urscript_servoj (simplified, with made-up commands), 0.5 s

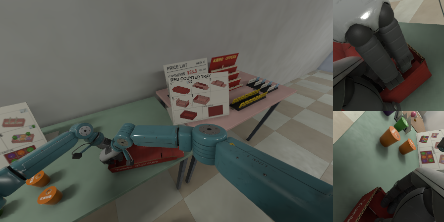R joints 74 -12 -92 62 73 -46 -24, 428 210 862, 18 -2 -98, -9 100 -4, 19, tips 15 28 124, 21 63 125, 4 61 123. L joints 50 44 -55 84 84 -70 -61, 473 239 820, -1 14 -99, -8 99 14, 7, tips 15 -37 124, 21 -58 125, 4 -59 124. Torso joints 321. Base. Camera 147 -9 1387, 77 -7 -64, -9 -100 0
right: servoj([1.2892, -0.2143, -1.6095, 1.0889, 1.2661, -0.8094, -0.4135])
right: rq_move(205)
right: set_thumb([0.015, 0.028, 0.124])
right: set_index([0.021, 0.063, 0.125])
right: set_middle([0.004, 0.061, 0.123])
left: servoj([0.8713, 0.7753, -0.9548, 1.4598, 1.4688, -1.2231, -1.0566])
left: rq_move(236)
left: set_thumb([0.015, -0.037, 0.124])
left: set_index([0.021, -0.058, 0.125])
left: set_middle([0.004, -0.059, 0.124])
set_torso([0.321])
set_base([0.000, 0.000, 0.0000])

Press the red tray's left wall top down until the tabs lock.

right: servoj([1.2748, -0.2294, -1.6181, 1.0523, 1.2713, -0.8097, -0.4346])
right: rq_move(186)
right: set_index([0.021, 0.069, 0.126])
right: set_middle([0.004, 0.070, 0.127])
left: servoj([0.8723, 0.7730, -0.9550, 1.4557, 1.4704, -1.2238, -1.0595])
left: rq_move(255)
left: set_thumb([0.015, -0.043, 0.122])
left: set_index([0.021, -0.057, 0.124])
left: set_middle([0.004, -0.058, 0.124])
